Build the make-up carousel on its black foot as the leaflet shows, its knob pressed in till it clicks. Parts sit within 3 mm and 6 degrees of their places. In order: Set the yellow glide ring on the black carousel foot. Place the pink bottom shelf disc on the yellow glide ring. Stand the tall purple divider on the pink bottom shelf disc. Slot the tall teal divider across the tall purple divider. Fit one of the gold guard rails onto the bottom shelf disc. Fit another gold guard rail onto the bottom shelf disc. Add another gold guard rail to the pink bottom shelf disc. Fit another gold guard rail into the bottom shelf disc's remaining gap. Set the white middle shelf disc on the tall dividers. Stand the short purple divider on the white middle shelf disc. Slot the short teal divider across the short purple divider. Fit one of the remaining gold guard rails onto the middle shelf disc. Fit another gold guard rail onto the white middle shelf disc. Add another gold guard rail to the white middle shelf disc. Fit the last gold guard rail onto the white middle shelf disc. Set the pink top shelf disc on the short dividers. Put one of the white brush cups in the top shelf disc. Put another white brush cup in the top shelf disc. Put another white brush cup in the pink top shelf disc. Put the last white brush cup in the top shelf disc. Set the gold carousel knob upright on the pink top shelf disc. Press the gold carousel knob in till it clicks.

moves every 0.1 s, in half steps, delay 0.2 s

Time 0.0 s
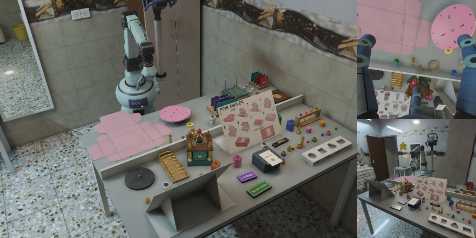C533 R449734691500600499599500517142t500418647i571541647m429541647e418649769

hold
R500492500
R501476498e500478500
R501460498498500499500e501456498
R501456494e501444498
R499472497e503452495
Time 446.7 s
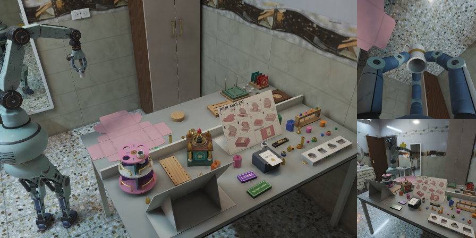C533 R324728755500600500449500586030t500478647i520512647m480511646e266644696

B492500507
B496500503
hold
hold
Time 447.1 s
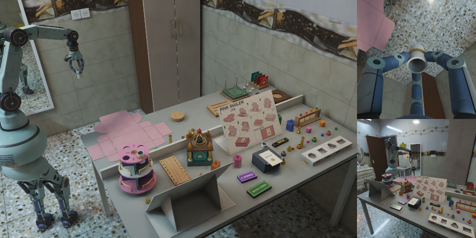C533 R321728752500600500447500585030t500478647i520512647m480511646e264644691

hold
hold
hold
Ri489492495 B499499500
B495497500
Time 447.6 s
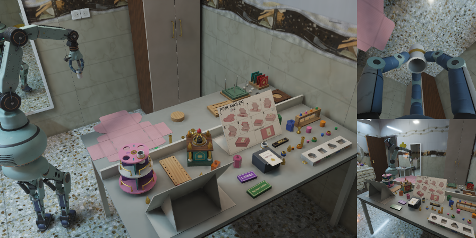C533 R321728752500600500447500585030t500478647i520512647m480511646e264644691

B490494500
B484490499
B478487499
B474484499
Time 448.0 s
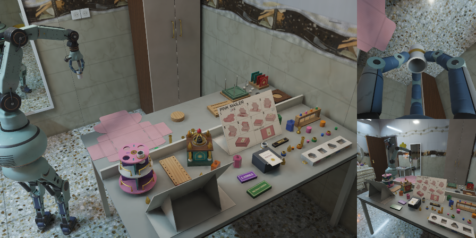C533 R323728750500600500447500585030t500477647i521512647m480511646e265644689

B470481499
B466479498
B462477498
B457474498
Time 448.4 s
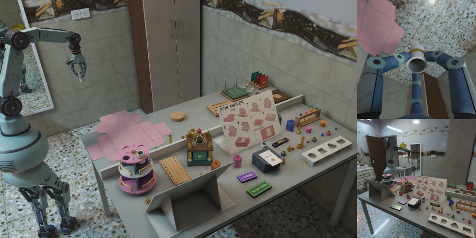C533 R330728736500600500447500585030t500477647i521512647m480511646e272644677

B453471499
B451470498
B447467498
B446466498
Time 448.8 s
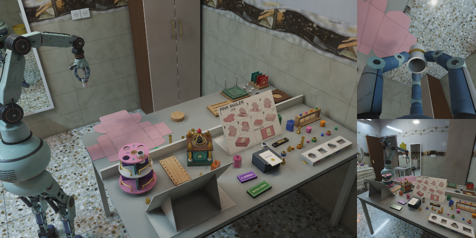C533 R341728716500600500447500585030t500477647i521512647m480511646e282644658

B443465498
B441464497
B440463497
B438462498
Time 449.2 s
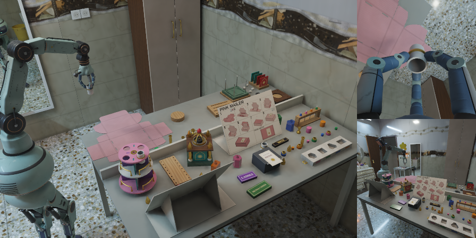C533 R355728689500600500448500585030t500477647i521512647m480511646e295644632

B439463498
B438462497
B440463497
B441463498
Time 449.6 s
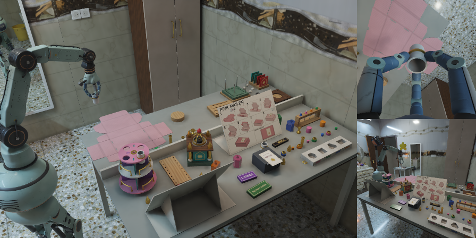C533 R370728660500600500449500586030t500477647i521512647m480511646e309644603

B442464498
B443465498
B445466498
B447468498
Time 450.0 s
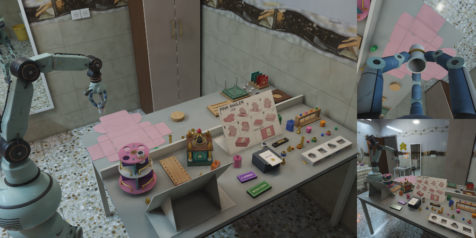C533 R384728631500600500449500586030t500477647i521512647m480511646e323644575

B451470498
B453471498
B457474498
B462476498
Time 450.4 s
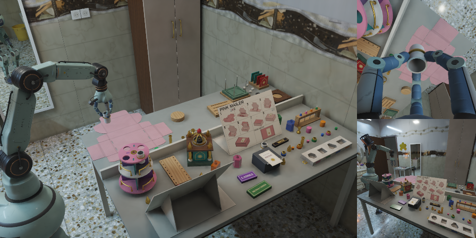C533 R396728606500600500450500587030t500477647i521512647m480511646e336644550

B466478498
B469481499
B474485499
B479487499
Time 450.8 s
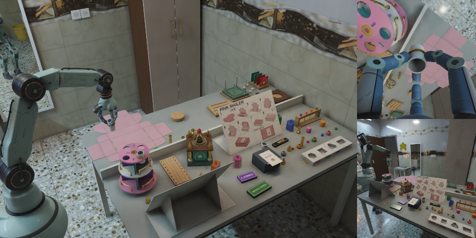C533 R405728588500600500450500587030t500477647i521512647m480511646e345644531

B484490499
B490494500
B495497500
hold
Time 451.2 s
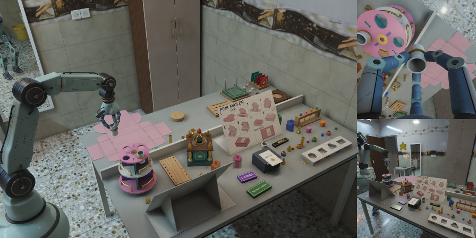C533 R410728579500600500451500587030t500477647i521512647m480511646e349644521

Rt501509497i488493495m509494496
hold
hold
hold
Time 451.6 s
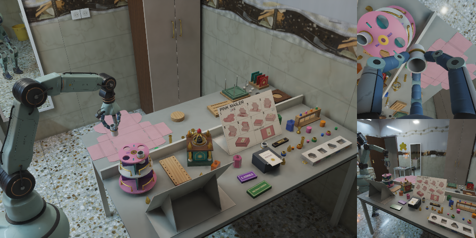C533 R410728579500600500451500587030t500477647i520512647m480511646e350644520

R525504496500502500500
R553510491500506500500
R576516487501508503500
R585520488501508503500
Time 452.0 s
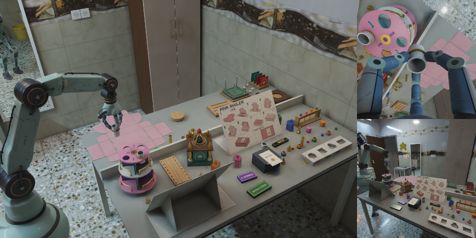C533 R413729578500600500452500587030t500477647i520512647m480511646e351645520

R579520487500508500500
R566518489501508498500t501509496i488492494
R553516491501506498500i488492495m509496496
R539512492500504500500t501509497
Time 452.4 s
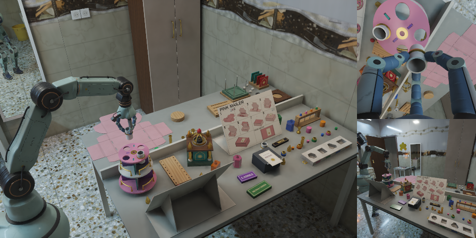C533 R431733575498600500457499590030t500477647i520512647m480511646e363651524

R521506496t501509497
Rt501509497
hold
hold
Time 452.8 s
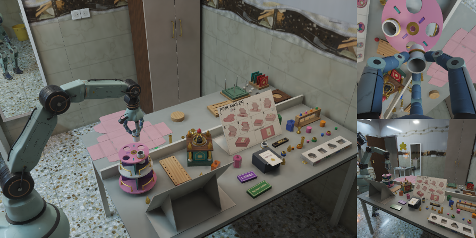C533 R438735574498600500459499591030t500478647i520512647m480511646e369656525

hold
hold
R513514501498500499500
R527528501
R524538502
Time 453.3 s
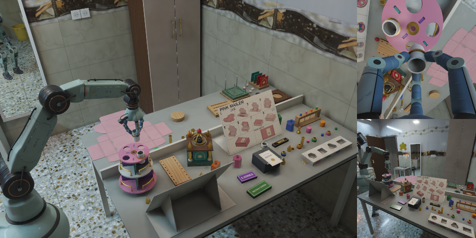C533 R438735574498600500459499591030t500478647i520512647m480511646e369656525

R513538501
R503532499
R498522499
R500512500
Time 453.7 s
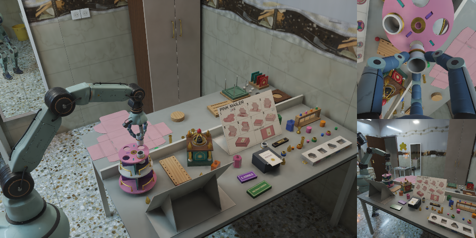C533 R442742575498600499459500591030t500478647i520512647m480511646e373660527

R500504500
hold
hold
R500502500
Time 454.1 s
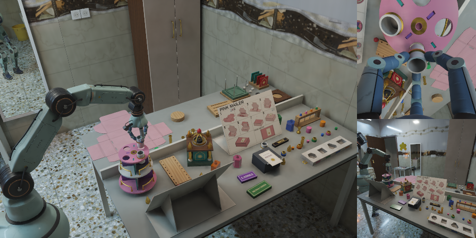C533 R442745575498600499459500591030t500478647i520512647m480511646e374660527

R500504500499500502500
hold
hold
hold
R500502500
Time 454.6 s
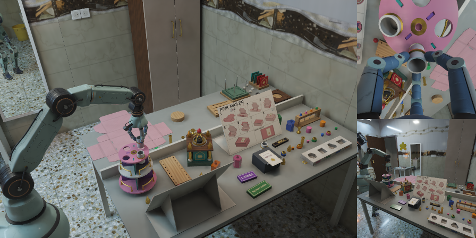C533 R442746575498600499459500591030t500478647i520512647m480511646e374661528

R502504501
R500506500
R500506500
R500506500
R500508500
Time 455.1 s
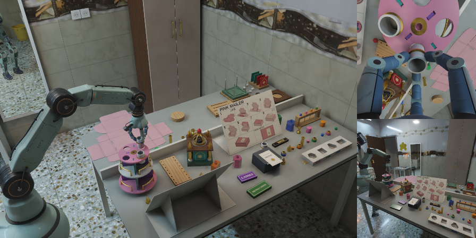C533 R442747575498600499459500591030t500478647i520512647m480511646e374661528

R500510500
R500510500
R500510500
R500512500
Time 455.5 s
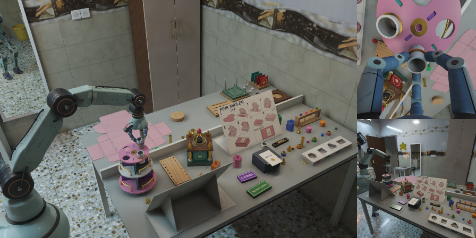C533 R442749575498600499459500591030t500478647i520512647m480511646e375662528

R500512500
R500510500
R500510500
R500512500
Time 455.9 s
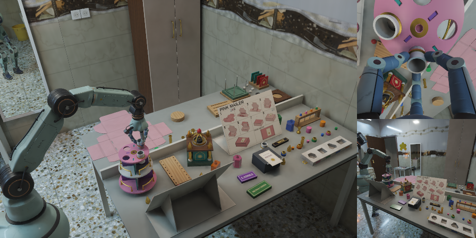C533 R442751575498600499459500591030t500478647i520512647m480511646e375662528

R500512500
R500510500
R500508500
R500506500
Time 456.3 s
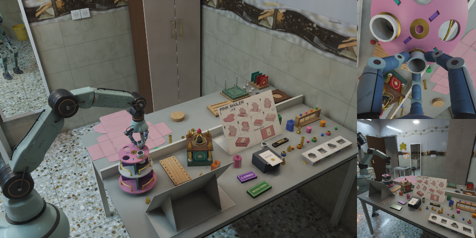C533 R442753575498600499459500591030t500478647i520512647m480511646e376663529

R500506500
R500506500
R500506500
R500506500
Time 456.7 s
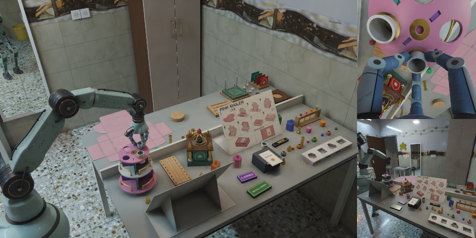C533 R442755575498600499459500591030t500478647i520512647m480511646e376663529

hold
hold
R500500500t501510496i487491494m511495496
Rt501510496
Rt501510496
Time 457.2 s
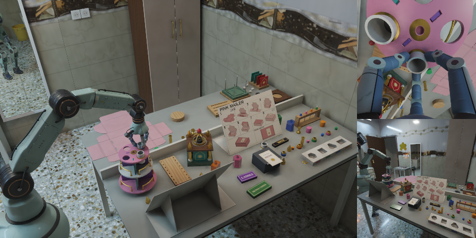C533 R442756575498600499459500591030t500478647i520512647m480511646e376664529

Rt501510496m510495496
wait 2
Rt500505498i493495497m505497498
Rt500499500i499500500m501500500
Rt500498500i502501500m498501500
Rt500496500i503502500m496502500
Rt500493500i506503500m493504500
Ri505502499m495503500
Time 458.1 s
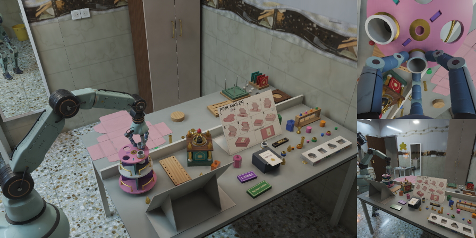C533 R442756575498600499459500591034t500476647i522513647m478512647e376664529

Ri503501499m498501500
hold
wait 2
R492474502500498500500t500498499i501501500m498501500
R480450507500496500500
